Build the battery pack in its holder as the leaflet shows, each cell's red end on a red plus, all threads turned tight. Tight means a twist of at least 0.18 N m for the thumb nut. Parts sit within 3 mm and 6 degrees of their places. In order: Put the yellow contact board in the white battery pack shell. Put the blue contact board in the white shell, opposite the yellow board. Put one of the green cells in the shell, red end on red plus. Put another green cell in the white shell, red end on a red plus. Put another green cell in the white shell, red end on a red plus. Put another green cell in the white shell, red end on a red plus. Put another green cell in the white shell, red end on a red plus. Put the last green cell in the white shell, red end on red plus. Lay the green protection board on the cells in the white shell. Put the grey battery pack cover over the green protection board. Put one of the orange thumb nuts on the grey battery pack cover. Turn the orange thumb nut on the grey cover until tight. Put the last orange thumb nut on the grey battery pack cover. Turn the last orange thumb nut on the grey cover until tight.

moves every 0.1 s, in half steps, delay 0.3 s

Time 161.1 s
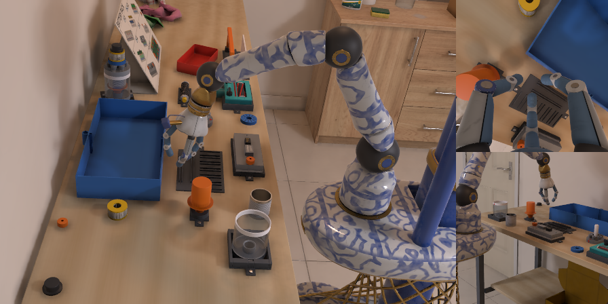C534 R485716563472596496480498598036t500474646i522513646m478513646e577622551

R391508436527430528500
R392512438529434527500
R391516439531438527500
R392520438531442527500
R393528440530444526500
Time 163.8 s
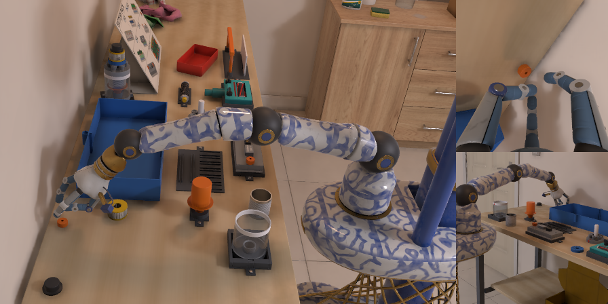C534 R418735525437577490424436488029t500503633i527516647m472516646e538675543

Rt500511487
Rt500507490
Rt500503494
R505508497
R508516495501498502500t500500497
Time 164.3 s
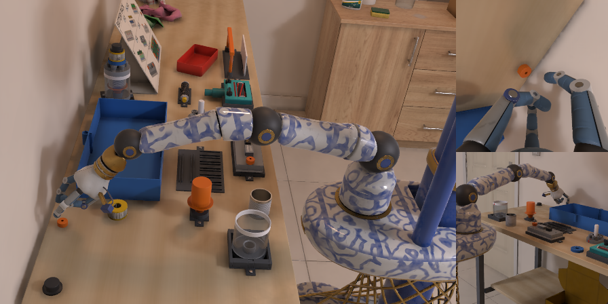C534 R418735525437577490424436488042t500524612i528516647m472516646e538675543

R510528496t500500496
R508534497500498500500
R503532498t500500496
R502524499t500500496
R500516500
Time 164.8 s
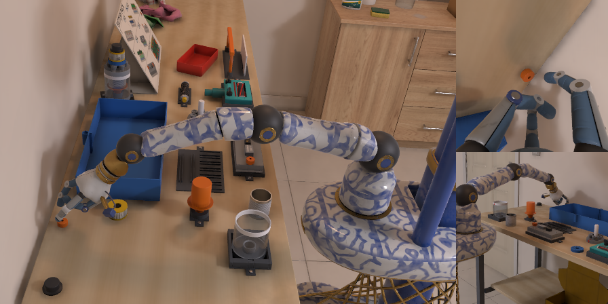C534 R420738525436576490425435487045t500527604i528516647m472516646e538673542

R500512500t500500499
hold
Rt500501501
Rt500501502
Rt500501502
